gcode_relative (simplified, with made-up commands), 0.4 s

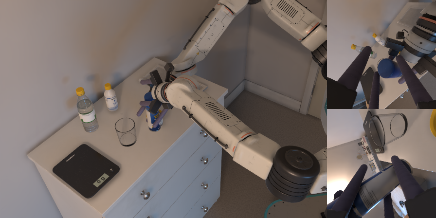R 775 -161 138, 67 52 -53, -5 -68 -73, 67. L 760 -175 255, 46 -70 -55, -88 -24 -42, 70. Camera 726 820 1116, -1 -72 -69, -99 9 -8

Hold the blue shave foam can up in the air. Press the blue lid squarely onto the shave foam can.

T1 G91 G1 X14.5 Y-47.6 Z2.5 A0.1 B0.1 C-7.3 S55.7
T2 G91 G1 X-18.2 Y28.8 Z24.3
